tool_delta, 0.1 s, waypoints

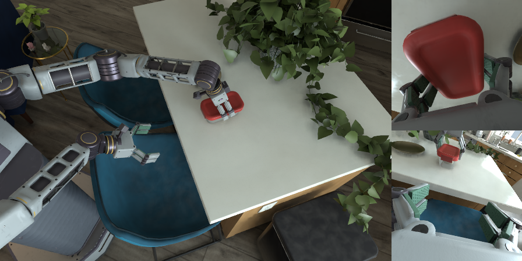R -150 898 460, 84 46 29, 33 0 -95, 112. L 120 907 635, 32 94 12, -37 1 93, 97. Camera 1876, 1 87 50, 100 -1 0

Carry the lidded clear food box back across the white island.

R500500500 L499501501500500500515
